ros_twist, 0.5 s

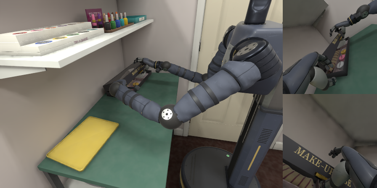R 684 -249 608, 82 -3 -57, 57 -2 82, 82, tips 15 -2 124, 24 95 126, 6 95 125, -10 41 66, -22 39 59. L 662 56 560, 19 -46 -87, -33 80 -50, 30, tips 15 -24 124, 23 -69 126, 6 -69 125, -10 -40 66, -21 -39 60. Base. Camera 242 798 1021, 33 -80 -50, -94 -35 -6

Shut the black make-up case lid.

right_twist: {linear: {x: -0.012, y: 0.001, z: -0.052}, angular: {x: 0.00, y: 0.00, z: 0.00}}
right_gripper: {position: 0.081}
right_thumb: {thumb_x: 0.000, thumb_y: 0.000, thumb_z: 0.002}
right_index: {index_x: 0.000, index_y: 0.000, index_z: 0.000}
right_middle: {middle_x: 0.000, middle_y: 0.000, middle_z: 0.000}
right_ring: {ring_x: 0.000, ring_y: 0.000, ring_z: 0.000}
right_little: {little_x: 0.000, little_y: 0.000, little_z: 0.000}
left_twist: {linear: {x: 0.000, y: 0.000, z: 0.000}, angular: {x: 0.00, y: 0.00, z: 0.00}}
left_gripper: {position: 0.030}
left_thumb: {thumb_x: 0.000, thumb_y: 0.000, thumb_z: 0.000}
left_index: {index_x: 0.000, index_y: 0.000, index_z: 0.000}
left_middle: {middle_x: 0.000, middle_y: 0.000, middle_z: 0.000}
left_ring: {ring_x: 0.000, ring_y: 0.000, ring_z: 0.000}
left_little: {little_x: 0.000, little_y: 0.000, little_z: 0.000}
cmd_vel: {linear: {x: 0.000, y: 0.000}, angular: {z: 0.000}}
